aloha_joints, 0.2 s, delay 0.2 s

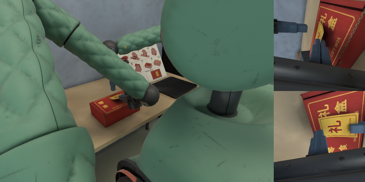R joints 122 42 -114 120 -72 78 -21, 643 -134 122, 2 -1 -100, -100 -3 -2, 0. L joints 128 -1 -118 134 53 -93 52, 559 -131 104, 91 3 -42, -42 -2 -91, 0. Torso joints 447. Base. Camera -11 227 485, 69 -56 -46, -63 -77 -2
[2.236, -0.018, -2.055, 2.334, 0.933, -1.620, 0.912, 0.00, 2.127, 0.741, -1.981, 2.099, -1.253, 1.361, -0.362, 0.00, 0.447, 0.000, 0.000, 0.000]

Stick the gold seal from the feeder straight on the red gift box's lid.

[2.226, -0.026, -2.063, 2.337, 0.925, -1.628, 0.925, 0.00, 2.097, 0.737, -2.007, 2.139, -1.301, 1.315, -0.325, 0.00, 0.447, 0.000, 0.000, 0.000]
